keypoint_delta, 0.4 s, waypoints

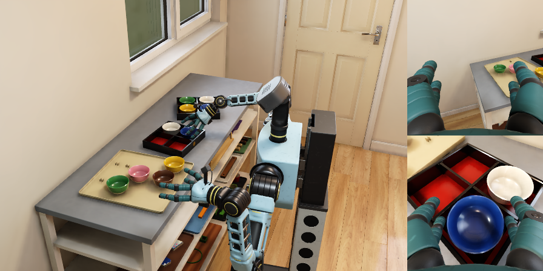R -77 1045 1928, -77 61 -20, -25 0 97, 107, tips 18 -61 131, 19 62 131, -19 59 132, -19 -60 132. L -86 797 1109, -84 7 54, 54 14 83, 112, tips 19 66 131, 19 -66 131, -19 -66 131, -19 66 131. Base. Camera 1928, 0 49 87, 100 0 0

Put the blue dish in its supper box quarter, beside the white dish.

R498500500499499505502499496t500506500i500494500m500497499r500503499 L500500500500500500500500500 B500500500
